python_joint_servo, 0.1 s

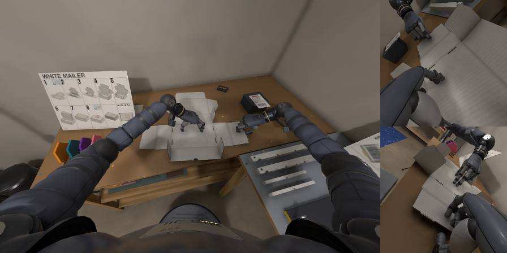R joints 46 44 -47 58 113 -84 -96, 538 -286 4, -2 26 -97, -5 96 26, 19, tips 17 23 106, 17 71 108, 6 44 74, -10 40 66, -22 39 60. L joints 50 17 -55 75 74 -70 -48, 548 -5 16, 1 -2 -100, -4 100 -2, 93, tips 17 5 123, 24 -102 125, 6 -103 125, -10 -40 66, -21 -39 59. Torso joints 701. Base. Head 1 52. Camera 123 1 586, 62 1 -79, 1 -100 0
right.servo_j([0.803, 0.771, -0.826, 1.016, 1.968, -1.458, -1.668])
right.gripper.move(0.019)
right.move_thumb(0.017, 0.023, 0.106)
right.move_index(0.017, 0.071, 0.108)
right.move_middle(0.006, 0.044, 0.074)
right.move_ring(-0.010, 0.040, 0.066)
right.move_little(-0.022, 0.039, 0.060)
left.servo_j([0.871, 0.294, -0.955, 1.313, 1.298, -1.216, -0.833])
left.gripper.move(0.093)
left.move_thumb(0.017, 0.005, 0.123)
left.move_index(0.024, -0.102, 0.125)
left.move_middle(0.006, -0.103, 0.125)
left.move_ring(-0.010, -0.040, 0.066)
left.move_little(-0.021, -0.039, 0.059)
torso.move(0.701)
base.move(0.000, 0.000, 0.000)
head.move(0.010, 0.906)

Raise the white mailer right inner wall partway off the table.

right.servo_j([0.813, 0.770, -0.861, 1.033, 1.984, -1.430, -1.655])
right.move_middle(0.006, 0.044, 0.073)
right.move_little(-0.021, 0.039, 0.059)
left.servo_j([0.868, 0.286, -0.965, 1.290, 1.291, -1.216, -0.839])
left.gripper.move(0.094)
left.move_thumb(0.018, 0.005, 0.123)
left.move_middle(0.005, -0.105, 0.125)
left.move_little(-0.021, -0.039, 0.060)
base.move(0.000, 0.000, 0.001)
